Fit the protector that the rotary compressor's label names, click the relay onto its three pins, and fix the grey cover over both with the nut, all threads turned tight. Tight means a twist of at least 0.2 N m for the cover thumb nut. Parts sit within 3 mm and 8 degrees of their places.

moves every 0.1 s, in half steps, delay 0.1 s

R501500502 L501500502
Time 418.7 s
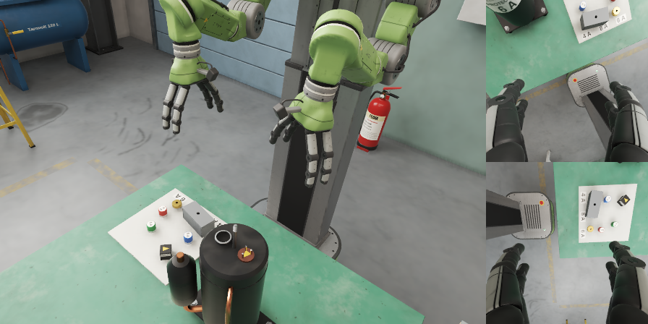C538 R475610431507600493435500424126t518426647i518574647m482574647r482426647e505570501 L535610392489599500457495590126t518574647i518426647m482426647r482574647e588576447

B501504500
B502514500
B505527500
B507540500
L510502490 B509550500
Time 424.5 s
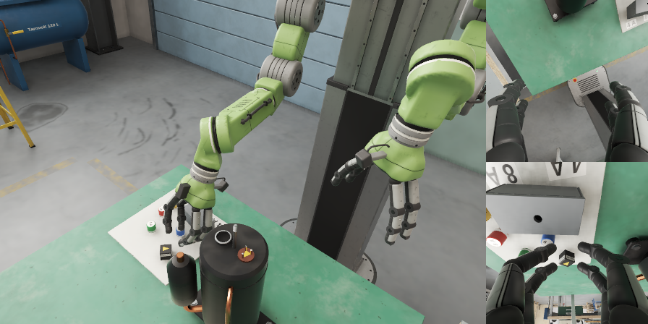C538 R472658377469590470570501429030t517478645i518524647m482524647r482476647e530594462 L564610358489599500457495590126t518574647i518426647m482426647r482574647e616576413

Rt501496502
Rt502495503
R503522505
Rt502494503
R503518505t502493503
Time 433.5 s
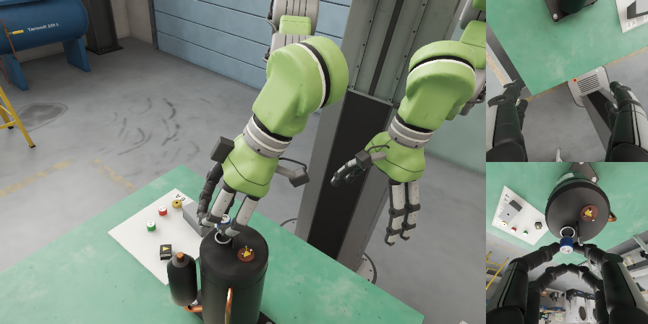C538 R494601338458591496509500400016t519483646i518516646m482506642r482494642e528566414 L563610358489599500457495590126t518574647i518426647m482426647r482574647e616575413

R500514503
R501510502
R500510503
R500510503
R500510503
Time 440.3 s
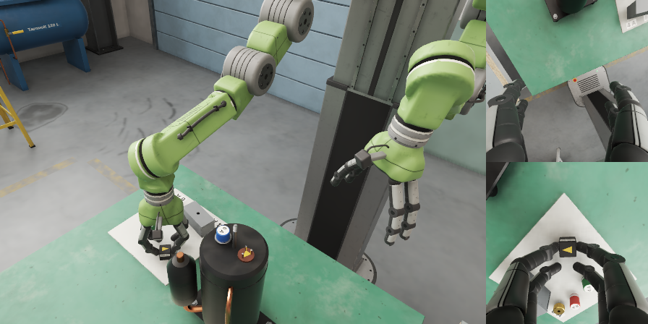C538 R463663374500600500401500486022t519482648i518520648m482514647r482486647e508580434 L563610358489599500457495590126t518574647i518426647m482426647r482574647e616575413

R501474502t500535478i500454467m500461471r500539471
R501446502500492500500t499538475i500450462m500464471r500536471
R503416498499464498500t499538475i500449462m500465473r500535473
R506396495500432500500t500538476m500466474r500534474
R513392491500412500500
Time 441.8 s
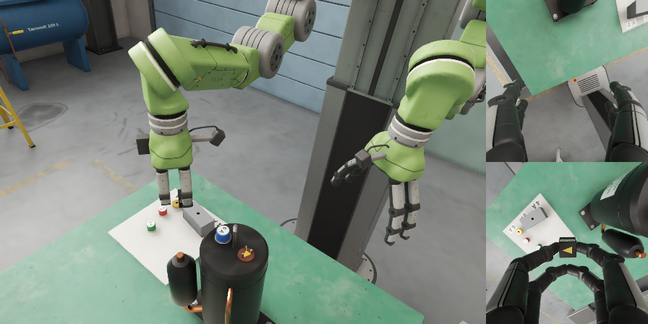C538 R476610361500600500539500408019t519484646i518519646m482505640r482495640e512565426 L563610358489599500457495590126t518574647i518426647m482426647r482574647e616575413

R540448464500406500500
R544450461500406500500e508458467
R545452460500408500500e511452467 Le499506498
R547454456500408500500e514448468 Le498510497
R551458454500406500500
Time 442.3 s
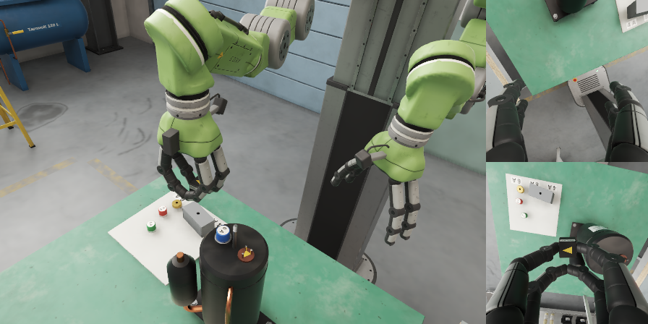C538 R486597351500600500594500467019t519484646i518519646m482505640r482495640e515555418 L563610358489599500457495590126t518574647i518426647m482426647r482574647e616576413

R553458450500406500500
R556464448499406498500
R561468444497410500500
R564474442497414500500
R562488446498426501500
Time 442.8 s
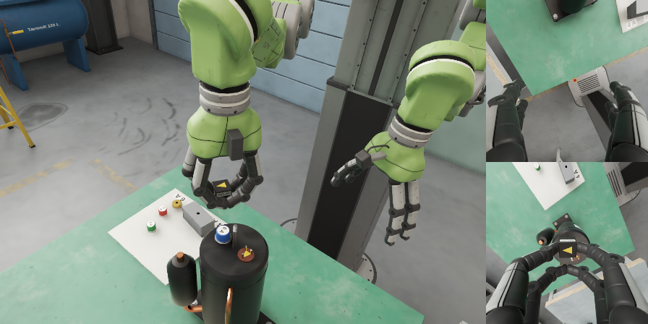C538 R501588336500600500588500547019t519484646i518519646m482505640r482495640e519548406 L563610358489599500457495590126t518574647i518426647m482426647r482574647e616576413

R552500453498440501500
R533512471498462501500
R515516487499480498500
R506514498499492498500t499537477
R500508503
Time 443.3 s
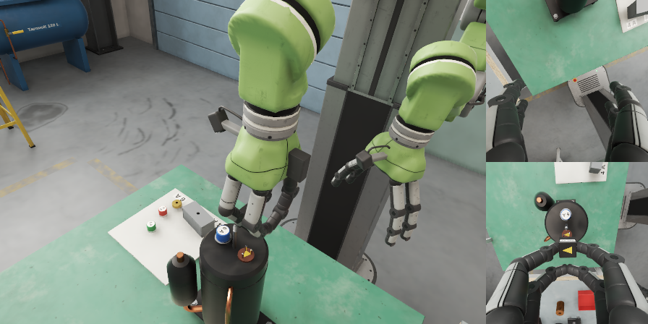C538 R510590327500600500564499577019t519484646i518519646m482505640r482495640e522548400 L563610358489599500457495590126t518574647i518426647m482426647r482574647e616576413

hold
hold
hold
hold
hold
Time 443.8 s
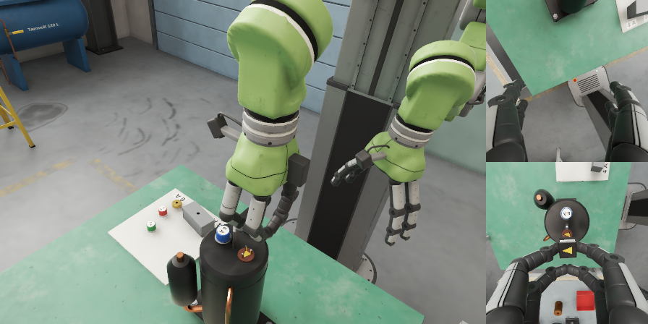C538 R510591327500600500564500577019t518484646i518519646m482505640r482495640e522549400 L563610358489599500457495590126t518574647i518426647m482426647r482574647e616576413

hold
hold
R499498506
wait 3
R498516504498502501500
R498534504498504501500
R499546506
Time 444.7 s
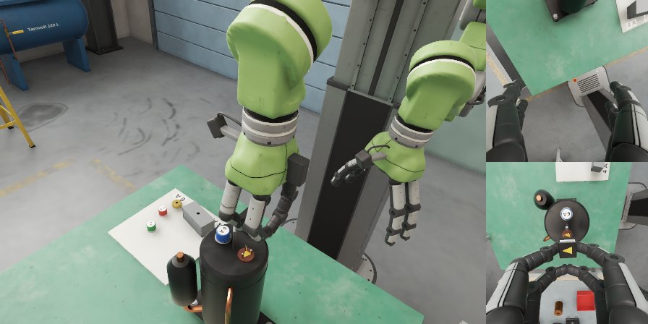C538 R510593327500600500564500576019t518484646i518519646m482505640r482495640e522552401 L563610358489599500457495590126t518574647i518426647m482426647r482574647e616576413

R500544503
R500538503
R500526503t501537477i499449461
R501516504
R501512504
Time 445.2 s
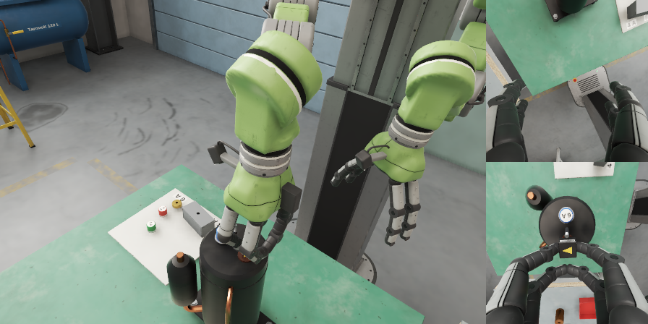C538 R509603327500600500565500576019t519484646i518519646m482505640r482495640e523556402 L563610358489599500457495590126t518574647i518426647m482426647r482574647e616576413

R501510504
R500510503
R500510503
R500514503
hold
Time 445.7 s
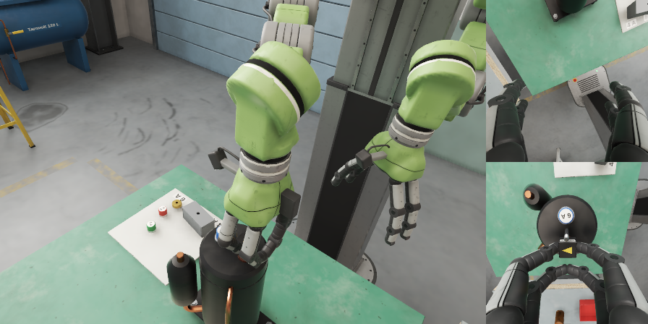C538 R509605327500600499565501576018t519484646i518519646m482505640r482495640e523557402 L563610358489599500457495590126t518574647i518426647m482426647r482574647e616576413

hold
hold
R501508504
R501500504
R500484503
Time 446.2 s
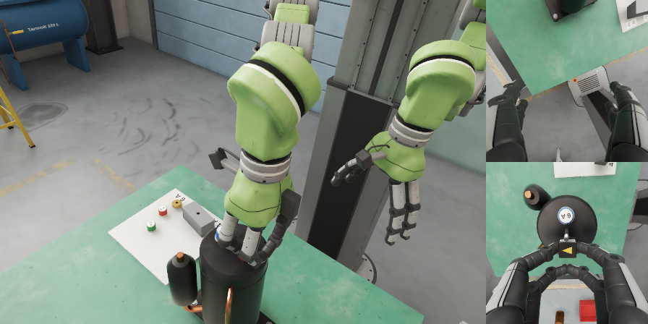C538 R509604327499600500565501576018t519484646i518519646m482505640r482495640e523557402 L563610358489599500457495590126t518574647i518426647m482426647r482574647e616576413

R500464503
R501448504
R502448506
R501458504
R500470503
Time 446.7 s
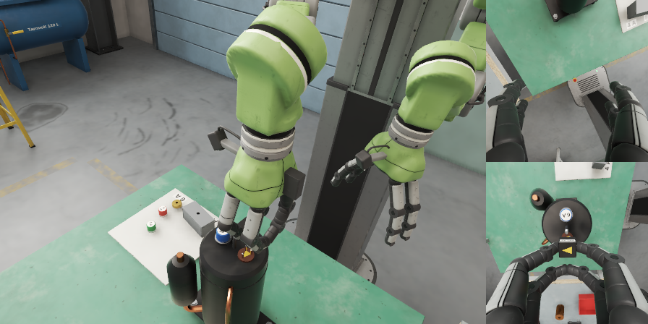C538 R510594327500600499565501576019t519484646i518519646m482505640r482495640e523552402 L563610358489599500457495590126t518574647i518426647m482426647r482574647e616576413

R500480503
R500488503
R500494503
hold
R501496504
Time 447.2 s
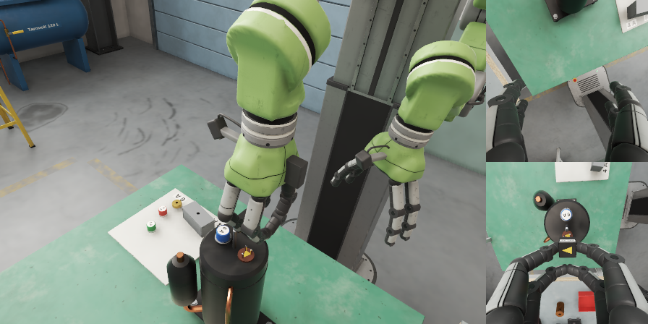C538 R509592327500600499565501576019t519484646i518519646m482505640r482495640e522550401 L563610358489599500457495590126t518574647i518426647m482426647r482574647e616576413

hold
hold
hold
R501514502501496502500
R503530500503494500500
R503542500502494499500
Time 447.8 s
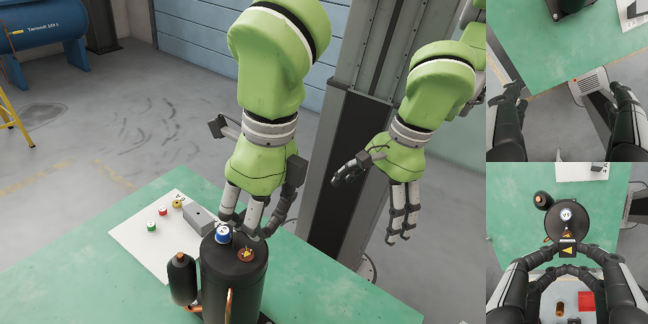C538 R510594327499600500564500577019t519484646i518519646m482505640r482495640e523551401 L563610358489599500457495590126t518574647i518426647m482426647r482574647e616576413

R501542502
R498536504
R498526504
R500516503
R501512504
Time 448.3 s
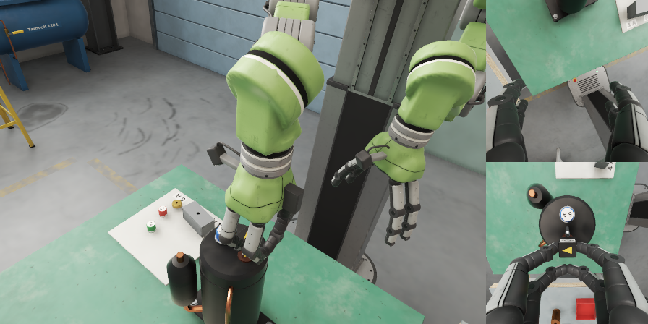C538 R510603327500600501562499578019t519484646i518519646m482505640r482495640e523555402 L563610358489599500457495590126t518574647i518426647m482426647r482574647e616576413

R501510504498500501500
R500510503
R501510502
R500508503
hold
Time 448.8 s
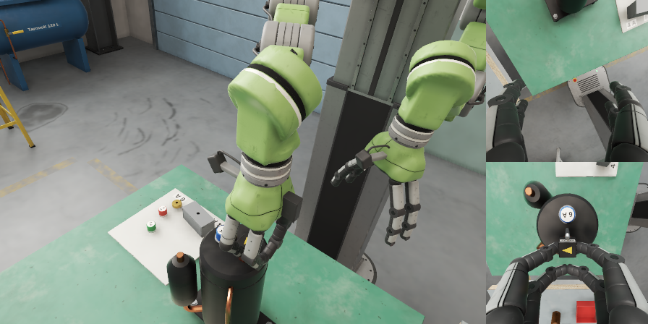C538 R510606327500600500562500578019t519484646i518519646m482505640r482495640e523557402 L563610358489599500457495590126t518574647i518426647m482426647r482574647e616576413

hold
R501500504
hold
hold
R500498503
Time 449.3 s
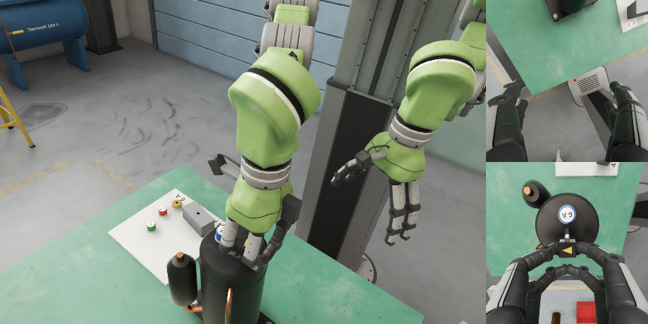C538 R510606327500600500562500578019t519484646i518519646m482505640r482495640e523557402 L563610358489599500457495590126t518574647i518426647m482426647r482574647e616576413

R500500503
R500506503
R500514503
R501522504
R501530504
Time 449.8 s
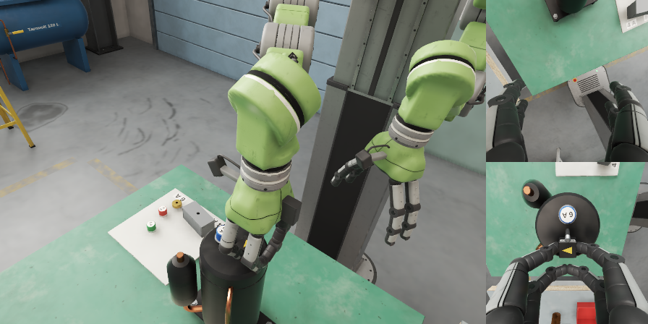C538 R510607327499600500562501578018t519484646i518519646m482505640r482495640e523557402 L563610358489599500457495590126t518574647i518426647m482426647r482574647e616576413

R501536504t499538476i500449464
R501542504
R499542506
hold
hold
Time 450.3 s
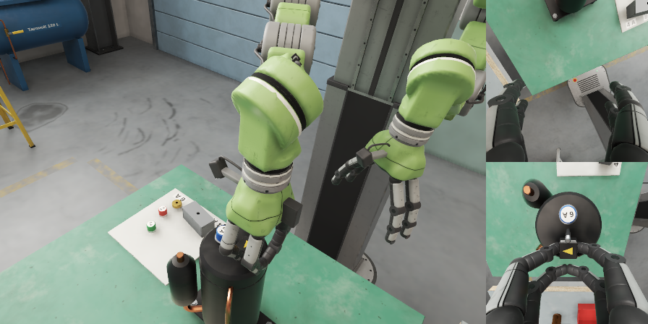C538 R510608327498600499562502578018t519485645i518519645m482505640r482495640e523557402 L564610359489599500457495590126t518574647i518426647m482426647r482574647e616576413

R501528504
R501516504
R501504504
R501492504
R501490504
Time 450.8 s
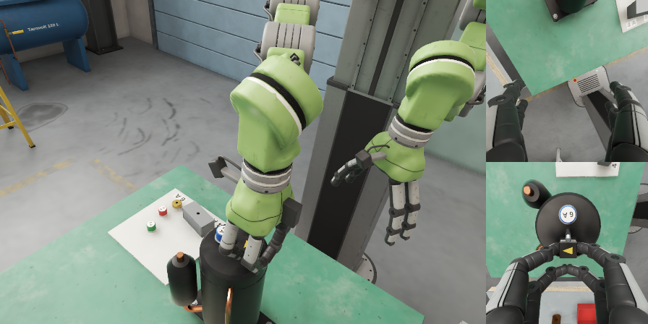C538 R510607327499600501562500578019t519485645i518519646m482505640r482495640e523557402 L563610358489599500457495590126t518574647i518426647m482426647r482574647e616576413

R501490504
hold
hold
hold
R501490504t500530484i500458475m500473482r500527482
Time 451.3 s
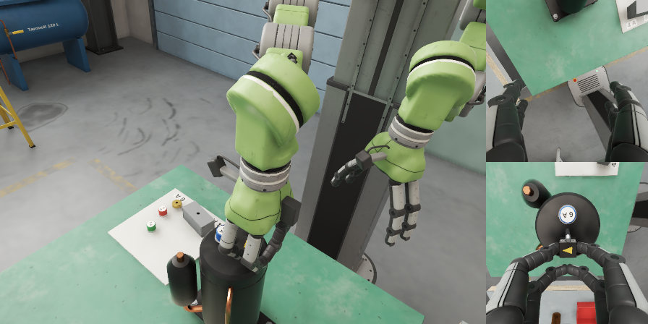C538 R510607327500600500562500578019t519484646i518519646m482505641r482495641e523557402 L563610358489599500457495590126t518574647i518426647m482426647r482574647e616576413

Rt500511496i500484494m500490495r500510495
Rt500499500i500500501m500500501r500500501
Ri500501500m500501500r500499500
Rt500499499i500501499m500501499r500499499
R501494504t500499499i500501499m500501499r500499499
R501476504t500495499i500505499m500508501r500492501
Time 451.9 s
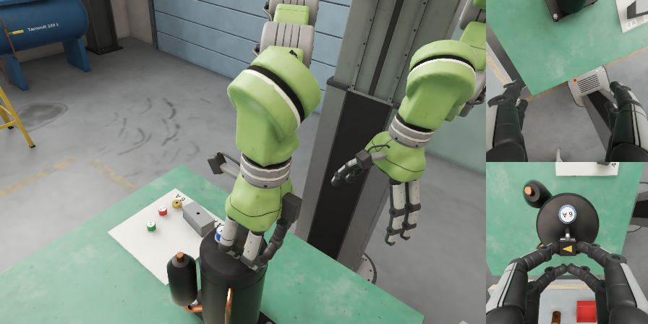C538 R510606327500600500562500578025t519481646i518522647m482507641r482493641e523557402 L563610358489599500457495590126t518574647i518426647m482426647r482574647e616576413

R499452506500502500500t500488500i500511500m500517504r500483504
R492430523497514502500t500483500i500515500m500524504r500476504
R481424546494526505500t500482501i500517501m500526504r500474504
R469452577486540505500t500483500i500518500m500524502r500476502
R458494599481548504500t500483500i500519500m500522501r500478501
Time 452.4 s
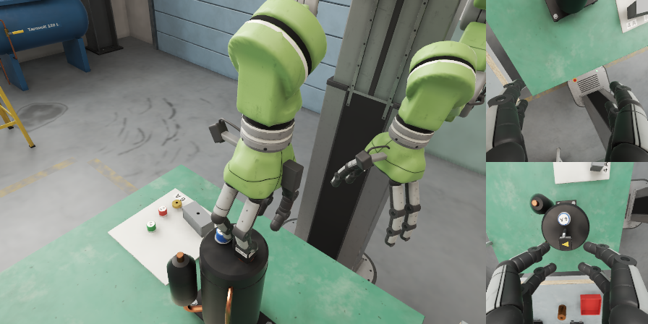C538 R507592332497600496571505570062t519461646i518539647m482534646r482466646e523555410 L563610358489599501457495590126t518574647i518426647m482426647r482574647e616576413

R454530611474556501500t500483500i500519500m500521500r500479500
R455544609470560499500i500513500m500515500r500485500
R457556605468564496500t500493500i500506499e514578640 Le499502498
R458562599468566493500
R460566595473568493500
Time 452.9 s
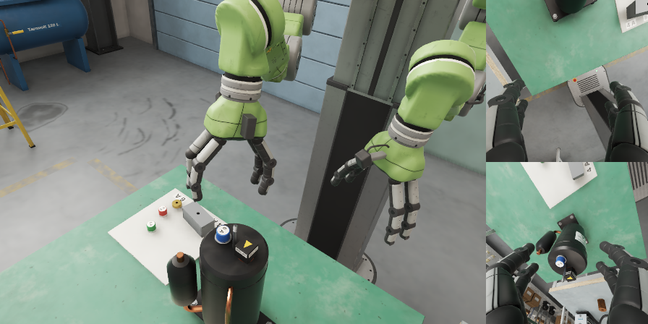C538 R496600358490596474596517523102t519441647i518559647m482558647r482442647e525576444 L563610358489599500457495590126t518574647i518426647m482426647r482574647e616576413

R462570591478568494500
R464576587485566493500
R465580582491564491500
R469586577495564494500
R470590571497560495500
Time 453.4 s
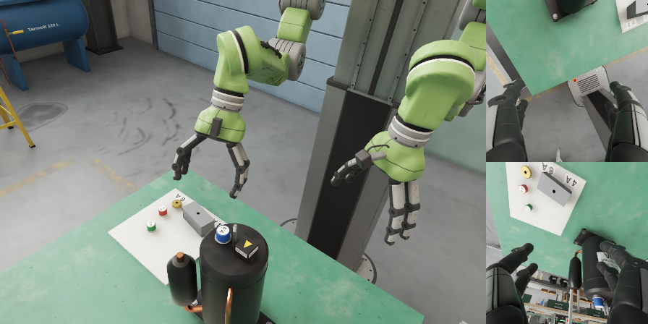C538 R486619380478592468592509463102t519441646i518559646m482558647r482442647e533585467 L563610358489599500457495590126t518574647i518426647m482426647r482574647e616576413

R475592562492554496500
R479590552490548497500
R486582539490536497500
R491570526492526499500
R497552512493516500500
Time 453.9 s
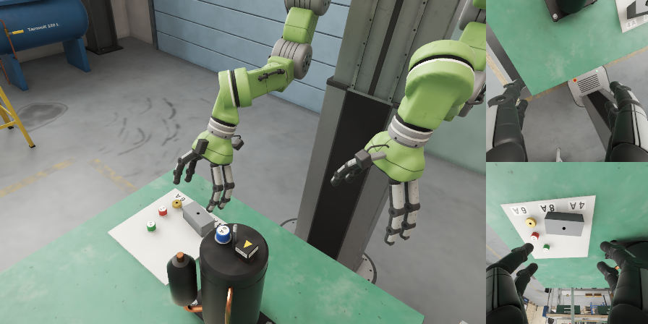C538 R481642394469591473569502428102t519441646i518559646m482558647r482442647e539588477 L563610358489599500457495590126t518574647i518426647m482426647r482574647e616576413

R499534506496508501500
R500516503
R501508502
hold
hold
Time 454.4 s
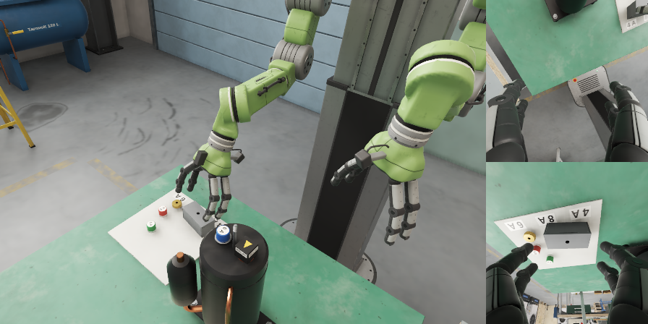C538 R480649395468591473565500424102t519441646i518559646m482558647r482442647e540589478 L563610358489599500457495590126t518574647i518426647m482426647r482574647e616576413

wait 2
R500498500
R500498497
hold
R502500499
hold
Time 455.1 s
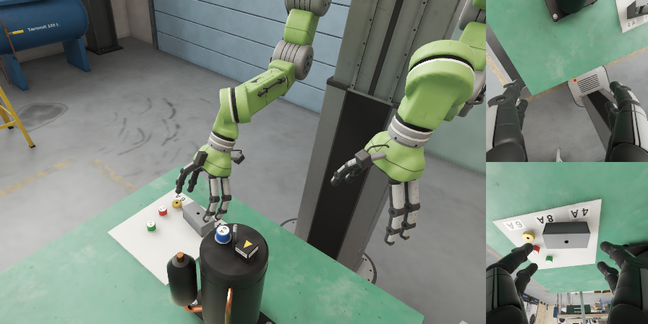C538 R480648394468591473565500424102t519441646i518559646m482558647r482442647e539589478 L563610358489599500457495590126t518574647i518426647m482426647r482574647e616576413

hold
R501516502
R501534502498502501500
R502546503
R502548503
R501540502
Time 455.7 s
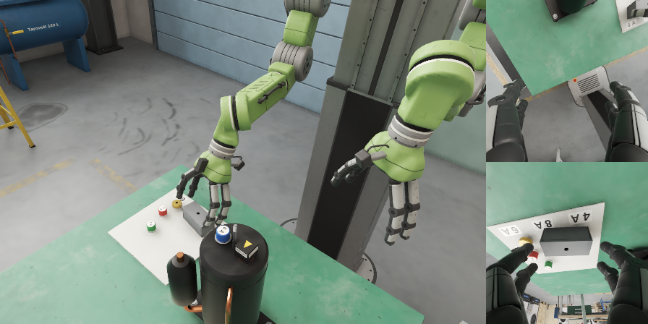C538 R481657394467590473564500424102t519441646i518559646m482558647r482442647e539590478 L563610358489599500457495590126t518574647i518426647m482426647r482574647e616576413

R500526500
R501514502
R501506502
hold
hold
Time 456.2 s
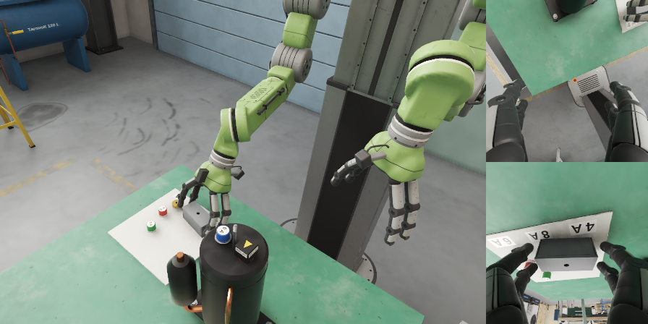C538 R481661394467590473564500424102t519441646i518559646m482558647r482442647e539591477 L563610358489599500457495590126t518574647i518426647m482426647r482574647e616576413

hold
R500500500t500508500i500493500m500496499r500505499
R500502500t500514500i500488500m500490499r500510499
Ri500487501m500489500r500511500
Ri500494500m500489500r500506500
Rt500492500i500499500m500499500r500506500
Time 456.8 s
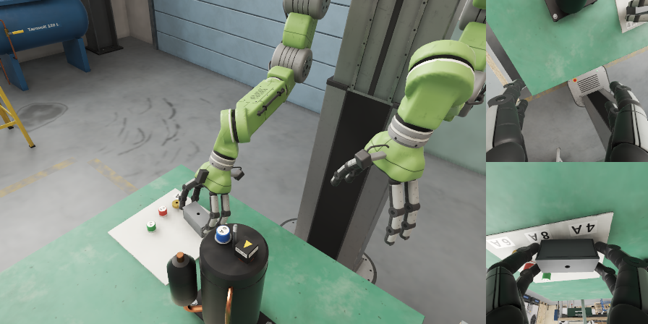C538 R480661394467590472564500424084t519450647i518550646m482550646r482451646e539591477 L563610358489599500457495590126t518574647i518426647m482426647r482574647e616576413

Rt500497500i500493500m500494500r500507500
Rt500506501i500482500m500483500r500518500
R501494502t500516500i500472498m500472498r500528498
R501474502t500516500i500472497m500472497r500530497
R500448500i500474497m500474497r500531496
R500416497500498500500
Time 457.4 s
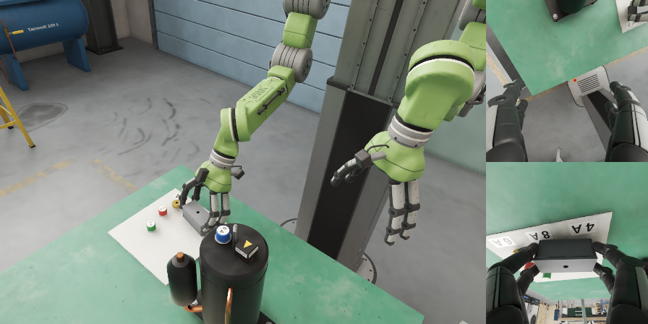C538 R480658394467590472564500424080t519450647i518546647m482546647r482450647e539590478 L563610358489599500457495590126t518574647i518426647m482426647r482574647e616576413

R505396494502496499500
R507384485502496499500
R510384476500496500500
R513386466500494500500
R517390458500494500500e476490456
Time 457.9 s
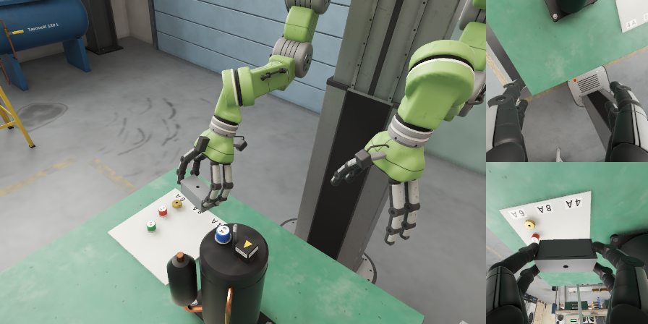C538 R482631391468590471567500426080t519450647i518546647m482546647r482450646e537586475 L563610358489599500457495590126t518574647i518426647m482426647r482574647e616576413

R519394447500494500500
R523398439500494500500
R525404433502492499500
R529410427502492499500
R530418419499494498500
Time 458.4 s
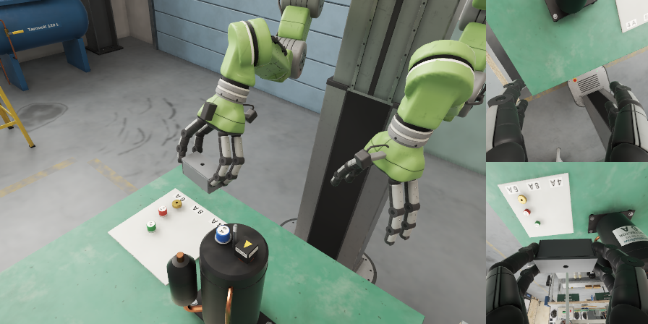C538 R487606376470591470571501430080t519450647i518546647m482546647r482450646e530580458 L563610358489599500457495590126t518574647i518426647m482426647r482574647e616577413

R534424414499494498500
R536434410500494500500
R538442406500494500500
R537454404497494500500
R537464407497494500500
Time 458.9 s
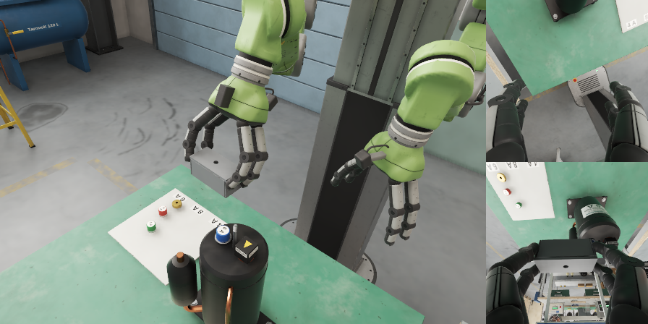C538 R496589352472591469575501434080t519450647i518546647m482546647r482450646e528569435 L563610358489599500457495590126t518574647i518426647m482426647r482574647e616577413

R532484418
R527500434
R516514461497498500500
R507520483
R500518497
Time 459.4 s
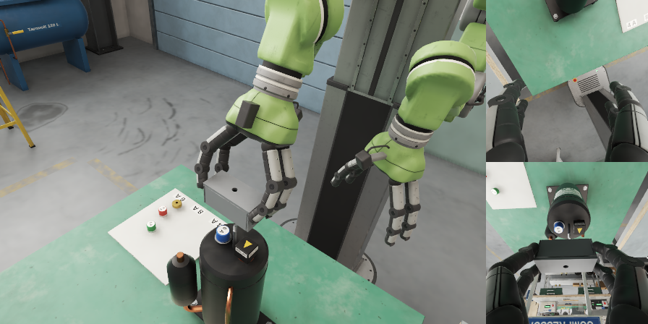C538 R502587335473591468576500436080t519450647i518546647m482546647r482450646e528564424 L563610358489599500457495590126t518574647i518426647m482426647r482574647e616577413

R500508503
hold
hold
hold
hold
hold
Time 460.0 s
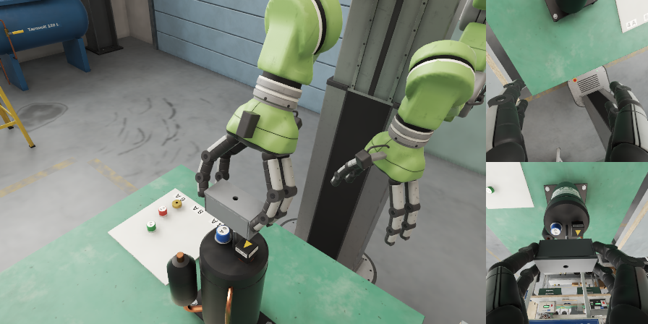C538 R502589334473590467577500436080t519450647i518546647m482546647r482450646e528565425 L563610358489599500457495590126t518574647i518426647m482426647r482574647e616577413

hold
hold
R501498504
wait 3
R502514503
R504530502503498500500
R504542502
R501538502
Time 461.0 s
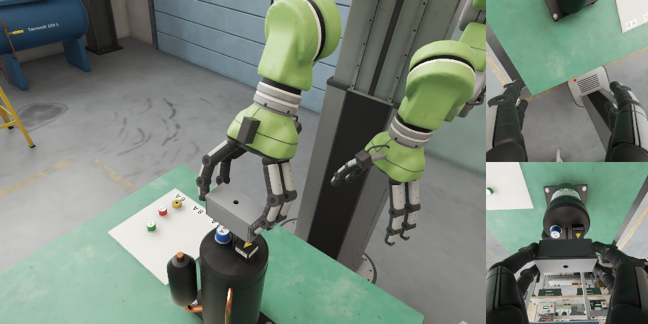C538 R503593335473591468577501436080t519450647i518546647m482546647r482450646e529567425 L563610358489599500457495590126t518574647i518426647m482426647r482574647e616576413

R501534504
R500524503
R501518502
R500512503
R501510504
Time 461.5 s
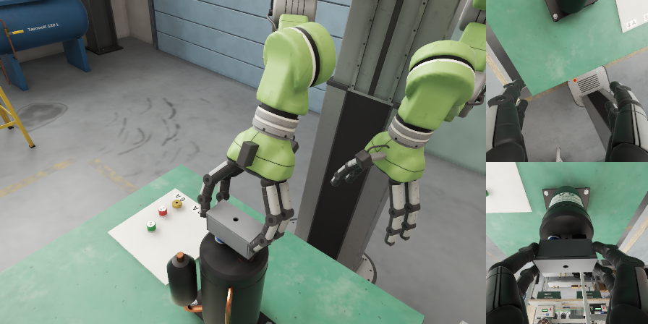C538 R503601335473591468577501436080t519450647i518546647m482546647r482450646e529570427 L563610358489599500457495590126t518574647i518426647m482426647r482574647e616577413

R501512504
R501514502
R502518503
R501518504
R501512504
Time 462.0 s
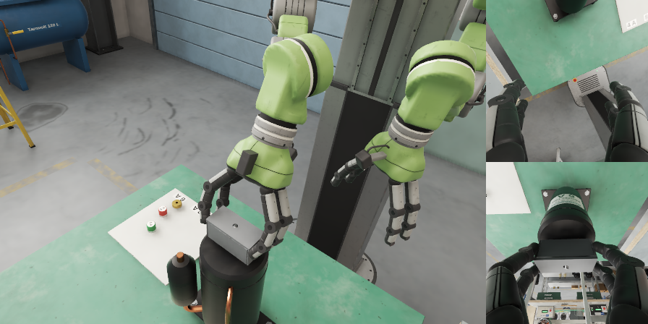C538 R503604334473591468577501436080t519450647i518546647m482546647r482450646e529571428 L563610358489599500457495590126t518574647i518426647m482426647r482574647e616577413

R501508504
hold
hold
hold
R500500503
R500496503
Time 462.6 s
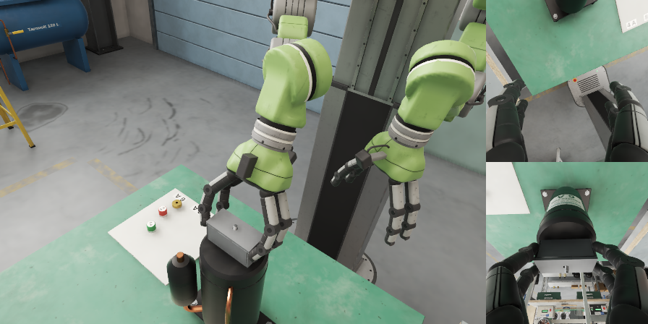C538 R503605335473591467577500436080t519450647i518546647m482546647r482450646e529571428 L563610358489599500457495590126t518574647i518426647m482426647r482574647e616577413

R500498503
R500502503
R500504503
R501506504
hold
